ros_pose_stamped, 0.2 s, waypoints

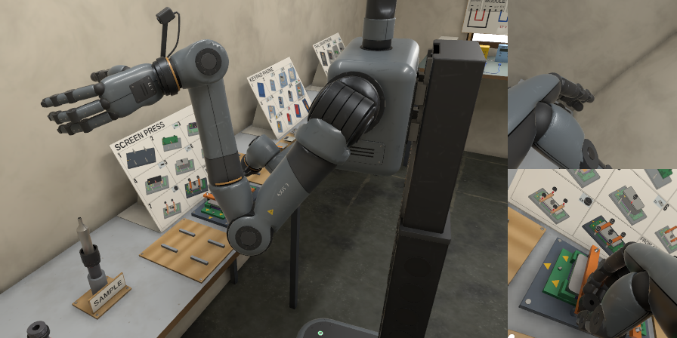R 428 -26 864, 0 0 -100, 95 -32 0, 20, tips 17 28 123, 25 65 124, 6 64 123, -14 43 57. L 484 432 1347, 98 6 -17, 9 -98 16, 96, tips 17 13 122, 29 -106 123, 6 -107 125, -18 -107 121. Base. Camera -34 920 1545, 34 -81 -48, -93 -37 -3
right_pose: {position: {x: 0.4279, y: -0.0258, z: 0.8640}, orientation: {x: -0.813, y: -0.582, z: -0.001, w: 0.002}}
right_gripper: {position: 0.0199}
right_thumb: {thumb_x: 0.0171, thumb_y: 0.0279, thumb_z: 0.1232}
right_index: {index_x: 0.0251, index_y: 0.0647, index_z: 0.1244}
right_middle: {middle_x: 0.0056, middle_y: 0.0638, middle_z: 0.1233}
right_ring: {ring_x: -0.0135, ring_y: 0.0428, ring_z: 0.0567}
left_pose: {position: {x: 0.4838, y: 0.4324, z: 1.3466}, orientation: {x: 0.759, y: 0.086, z: 0.645, w: 0.033}}
left_gripper: {position: 0.0960}
left_thumb: {thumb_x: 0.0169, thumb_y: 0.0126, thumb_z: 0.1220}
left_index: {index_x: 0.0291, index_y: -0.1060, index_z: 0.1235}
left_middle: {middle_x: 0.0056, middle_y: -0.1069, middle_z: 0.1246}
left_ring: {ring_x: -0.0180, ring_y: -0.1070, ring_z: 0.1210}
base: {forward: 0.0000, left: 0.0000, turn_left: 0.000}

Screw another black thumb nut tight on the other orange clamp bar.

right_pose: {position: {x: 0.4282, y: -0.0259, z: 0.8644}, orientation: {x: -0.736, y: -0.677, z: -0.001, w: 0.001}}
right_gripper: {position: 0.0221}
right_thumb: {thumb_x: 0.0161, thumb_y: 0.0265, thumb_z: 0.1232}
right_index: {index_x: 0.0251, index_y: 0.0662, index_z: 0.1245}
right_middle: {middle_x: 0.0056, middle_y: 0.0651, middle_z: 0.1235}
right_ring: {ring_x: -0.0135, ring_y: 0.0429, ring_z: 0.0567}
left_pose: {position: {x: 0.4835, y: 0.4316, z: 1.3470}, orientation: {x: 0.759, y: 0.086, z: 0.645, w: 0.033}}
